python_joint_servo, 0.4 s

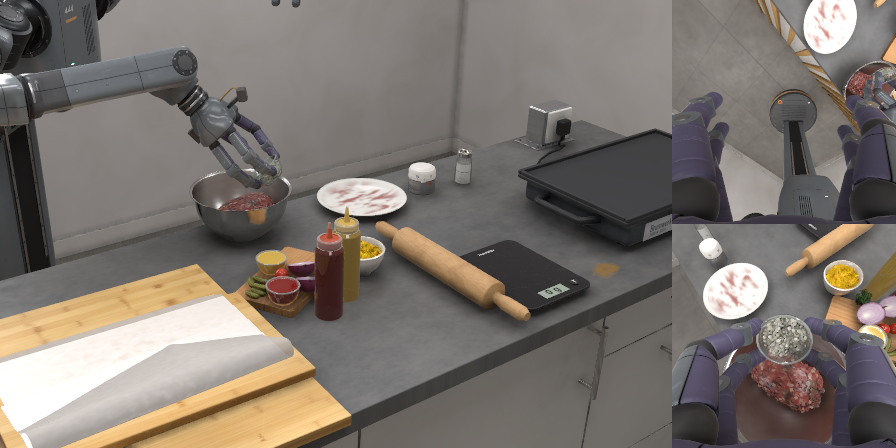R joints 58 82 -59 129 -121 56 -44, 598 -220 149, 67 14 -73, 15 -99 -6, 49, tips 22 -34 176, 22 34 176, -22 33 176, -22 -33 175. L joints 139 36 -120 80 -53 99 -53, 587 132 427, 0 0 -100, 0 -100 0, 151, tips 22 88 176, 22 -88 176, -22 -88 176, -22 88 176. Torso joints 701. Camera 1018 -1796 841, -15 88 -45, 98 18 1
right.servo_j([1.007, 1.435, -1.036, 2.245, -2.108, 0.985, -0.774])
right.gripper.move(0.049)
right.move_thumb(0.022, -0.034, 0.176)
right.move_index(0.022, 0.034, 0.176)
right.move_middle(-0.022, 0.033, 0.176)
right.move_ring(-0.022, -0.033, 0.175)
left.servo_j([2.420, 0.623, -2.088, 1.400, -0.928, 1.729, -0.922])
left.gripper.move(0.151)
left.move_thumb(0.022, 0.088, 0.176)
left.move_index(0.022, -0.088, 0.176)
left.move_middle(-0.022, -0.088, 0.176)
left.move_ring(-0.022, 0.088, 0.176)
torso.move(0.701)

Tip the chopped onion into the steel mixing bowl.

right.servo_j([0.917, 1.610, -1.091, 2.327, -2.274, 0.544, -0.786])
right.gripper.move(0.034)
right.move_thumb(0.022, -0.023, 0.173)
right.move_index(0.022, 0.018, 0.172)
right.move_middle(-0.022, 0.018, 0.172)
right.move_ring(-0.022, -0.018, 0.172)
left.servo_j([2.420, 0.624, -2.088, 1.401, -0.929, 1.729, -0.921])
